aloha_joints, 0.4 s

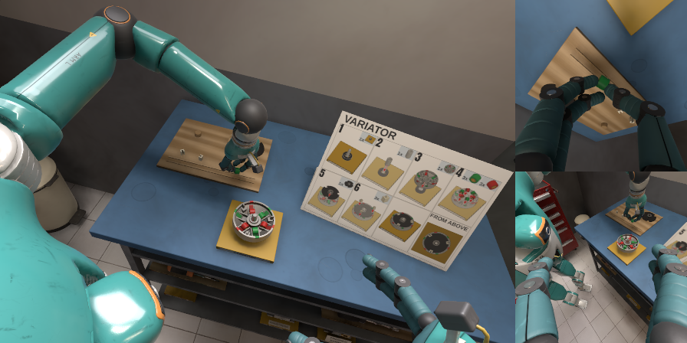R joints 63 52 -16 99 125 -90 50, 403 -97 330, -25 83 -50, 97 25 -5, 126, tips 0 -75 146, 12 74 147, -12 74 147. L joints 94 75 -93 106 -96 80 -121, 463 344 89, 6 26 -96, -99 -10 -9, 2, tips 0 12 145, 12 -11 147, -12 -2 144. Torso joints 480. Base. Camera 217 -133 687, 37 55 -75, 90 -41 14
[1.638, 1.302, -1.626, 1.847, -1.672, 1.396, -2.118, 0.02, 0.000, 0.012, 0.145, 0.012, -0.011, 0.147, -0.012, -0.002, 0.144, 1.106, 0.903, -0.280, 1.724, 2.177, -1.572, 0.876, 1.00, 0.000, -0.075, 0.146, 0.012, 0.074, 0.147, -0.012, 0.074, 0.147, 0.480, 0.000, 0.000, 0.000]

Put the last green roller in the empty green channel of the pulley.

[1.682, 1.179, -1.603, 1.752, -1.532, 1.558, -1.834, 0.00, 0.000, 0.006, 0.143, 0.012, -0.001, 0.143, -0.012, -0.001, 0.144, 1.106, 0.904, -0.280, 1.725, 2.177, -1.572, 0.877, 1.00, 0.000, -0.075, 0.146, 0.012, 0.074, 0.147, -0.012, 0.074, 0.147, 0.480, 0.000, 0.000, 0.000]
